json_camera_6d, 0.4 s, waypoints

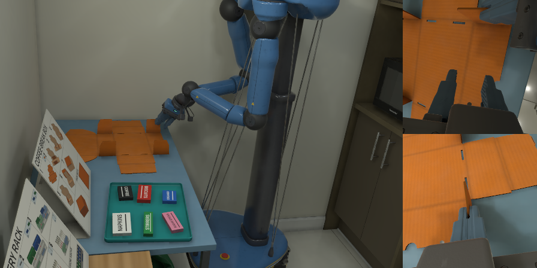R -209 -61 2068, -80 59 6, -24 -41 88, 2. L -182 -48 1967, -61 64 47, 79 44 42, 36. Base. Camera 1648, 9 -91 -40
{"right": {"position": [-0.209, -0.061, 2.068], "rotation": [-0.545, -0.694, -0.470, -0.239, -0.409, 0.881], "gripper": 0.002}, "left": {"position": [-0.182, -0.048, 1.967], "rotation": [-0.064, -0.624, 0.779, 0.793, 0.443, 0.419], "gripper": 0.036}, "base": [0.000, 0.000, 0.000]}

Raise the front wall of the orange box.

{"right": {"position": [-0.215, -0.063, 2.067], "rotation": [-0.634, -0.622, -0.460, -0.240, -0.407, 0.881], "gripper": 0.000}, "left": {"position": [-0.182, -0.049, 1.968], "rotation": [-0.063, -0.624, 0.779, 0.793, 0.442, 0.419], "gripper": 0.036}, "base": [0.000, 0.000, 0.000]}
